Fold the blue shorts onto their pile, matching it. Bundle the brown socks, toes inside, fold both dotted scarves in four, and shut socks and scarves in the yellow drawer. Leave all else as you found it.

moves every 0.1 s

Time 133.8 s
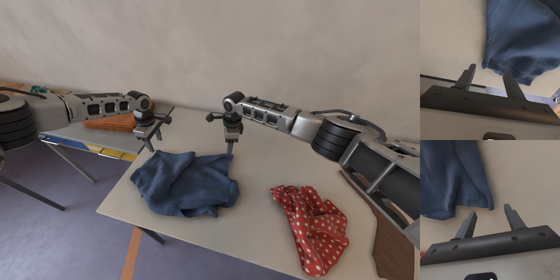C546 R522620355500600500500500600060e569553302 L441620357500600500475500403060e411538297 E500546

R501516498500500500500 L492516504
R501515498 L494514503
R501512499 L497511502
R501508500 L499508501e504501502
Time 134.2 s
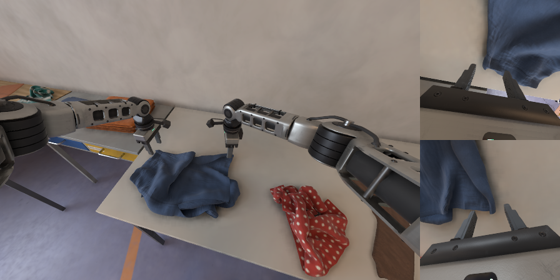C546 R522626355500600500501500600060e568556301 L439626359500600500475500403060e412542298 E500546

hold
hold
hold
R500503499 L500503500
R500506499 L500506500
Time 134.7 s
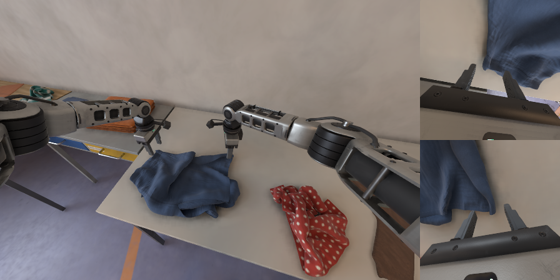C546 R522626355500600500500500600060e568556301 L439626359500600500475500403060e413542298 E500546

R501509498 L500509499
R501511498 L500511499
R502513498 L501513498
R501513498 L501513498
